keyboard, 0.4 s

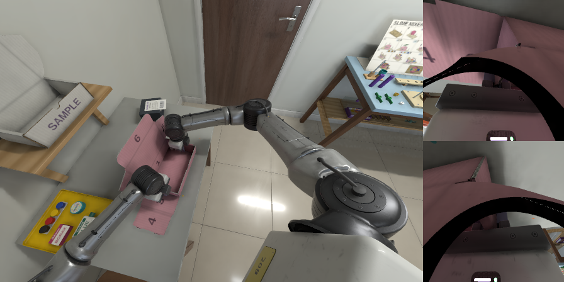R -150 619 342, 0 100 0, 25 0 97, 13. L -206 625 130, 0 100 0, 25 0 97, 3. Base. Camera 641, 0 85 52, 100 0 0

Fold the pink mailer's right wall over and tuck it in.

R> d2 f11 w1 l1 x1 L> x2
